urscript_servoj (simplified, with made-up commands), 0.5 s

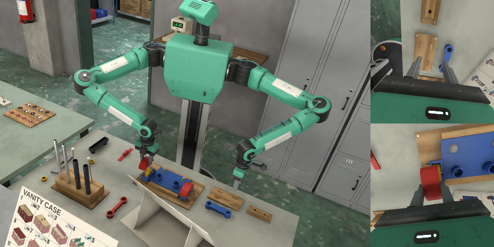R joints 79 35 -113 115 -112 69 -84, 443 -127 125, -1 -1 -100, 17 99 -1, 37. L joints 85 64 -115 116 74 -65 -47, 466 340 152, 0 0 -100, 98 -22 0, 50. Torso joints 710. Base. Camera 1537 269 1141, -82 -16 -55, -26 96 10
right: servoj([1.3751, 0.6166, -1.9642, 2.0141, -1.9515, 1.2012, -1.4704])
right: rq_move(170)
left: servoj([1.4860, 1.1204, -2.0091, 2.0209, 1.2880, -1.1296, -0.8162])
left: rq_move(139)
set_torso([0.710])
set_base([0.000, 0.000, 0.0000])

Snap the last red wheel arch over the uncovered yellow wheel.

right: servoj([1.3455, 0.5719, -1.9538, 1.9884, -1.9733, 1.2011, -1.3963])
right: rq_move(192)
set_base([0.000, 0.000, 0.0002])
